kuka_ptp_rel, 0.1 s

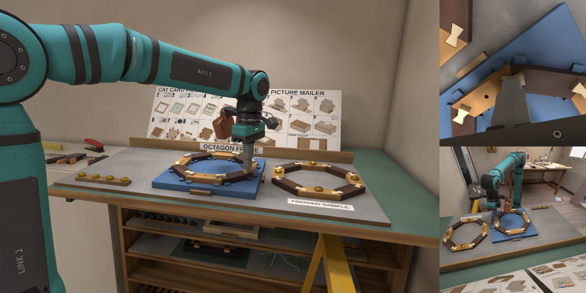R joints 21 -3 103 0 80 -99, 590 -199 78, 0 0 -100, -98 20 0, 0. Base. Camera -138 -461 338, 87 42 -26, 44 -90 1

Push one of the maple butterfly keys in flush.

PTP_REL {A1 -0.01, A2 0.02, A3 0.19, A4 0.00, A5 -0.20, A6 0.01}
